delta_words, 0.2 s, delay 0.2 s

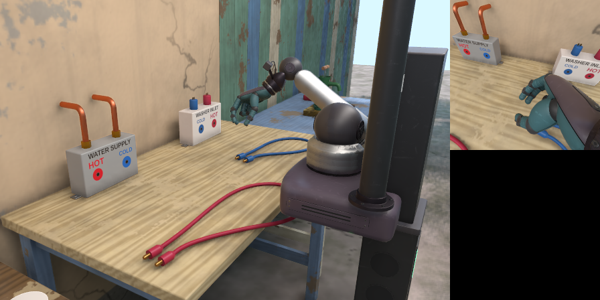R 54 348 1249, -30 85 -43, -82 0 58, 27, tips 15 26 124, 24 68 125, 6 68 125, -10 40 66, -21 39 59. Base. Camera 521, 0 34 94, 100 0 0

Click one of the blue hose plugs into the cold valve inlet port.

R right 25 down 50 away 92 tipaway 8 tipright 4 open 1t500499500i500500500m500499500r500500501l500500500 B500500500
